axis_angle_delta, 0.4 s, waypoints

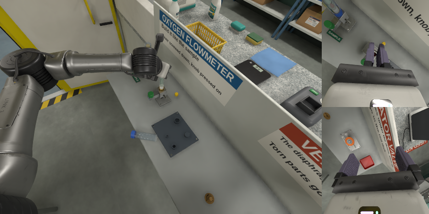R 290 -402 367, 46 6 -88, 71 -63 33, 94. L 604 250 195, 65 1 -76, 2 -100 0, 10. Base. Head 30 59. Camera 219 34 633, 44 26 -86, 50 -87 0

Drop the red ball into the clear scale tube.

right position: 0.0 0.0 0.0
left gripper: 2.5
base: 0.0 0.0 0.0
